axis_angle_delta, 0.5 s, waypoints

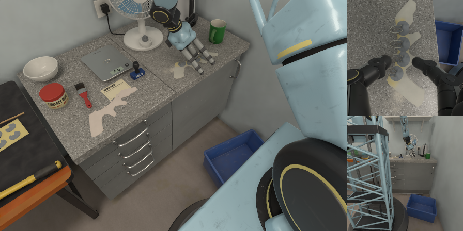R 688 -388 808, -5 -47 -88, -99 15 -3, 37, tips 0 -37 176, 30 125 157, 0 23 178, -30 125 157. Camera 141 196 1406, 45 -39 -80, -67 -75 0

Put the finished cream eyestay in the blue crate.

position: 0.2 -0.1 -0.8; rotation: 0.66 -0.48 0.58 1.2; gripper: 2.0; thumb: 0.0 1.1 0.0; index: 0.0 -0.1 0.0; middle: 0.0 -0.1 0.0; ring: 0.0 -0.1 0.0
